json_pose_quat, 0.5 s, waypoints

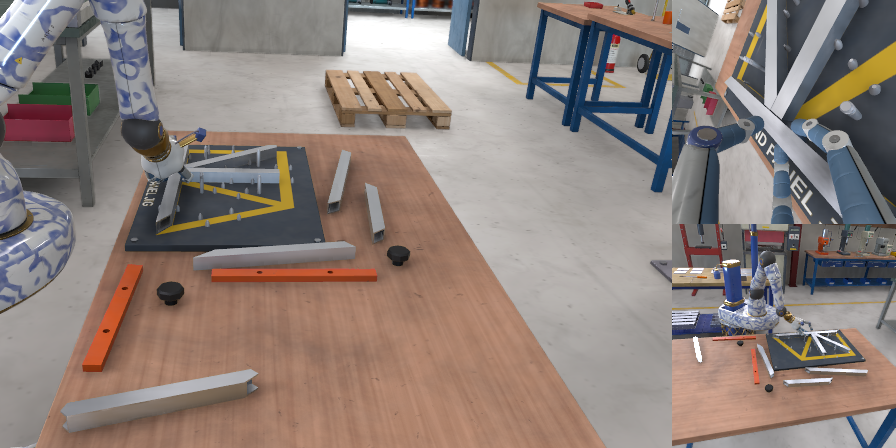R 499 0 45, 67 39 -63, -50 -38 -78, 33, tips 0 -34 146, 18 8 150, -19 7 150. Base. Camera -504 -1075 604, 76 49 -42, 56 -82 6
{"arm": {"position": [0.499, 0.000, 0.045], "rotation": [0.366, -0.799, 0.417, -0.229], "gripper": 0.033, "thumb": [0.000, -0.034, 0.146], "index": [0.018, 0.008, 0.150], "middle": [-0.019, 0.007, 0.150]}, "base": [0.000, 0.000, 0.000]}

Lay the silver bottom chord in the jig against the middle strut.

{"arm": {"position": [0.500, 0.000, 0.051], "rotation": [0.366, -0.799, 0.418, -0.229], "gripper": 0.044, "thumb": [0.000, -0.041, 0.146], "index": [0.024, 0.012, 0.149], "middle": [-0.025, 0.011, 0.148]}}
